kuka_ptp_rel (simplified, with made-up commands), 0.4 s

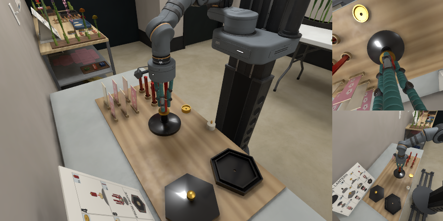R joints 95 -119 70 51 -19 70 164, 504 47 120, 0 0 -100, -35 94 0, 28. Torso joints 839. Base. Camera 808 582 594, -39 -67 -63, -85 53 -3

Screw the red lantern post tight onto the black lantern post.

PTP_REL {A1 0.04, A2 -0.01, A3 0.00, A4 0.01, A5 0.03, A6 -0.03, A7 0.17}
GRIP(43.2)
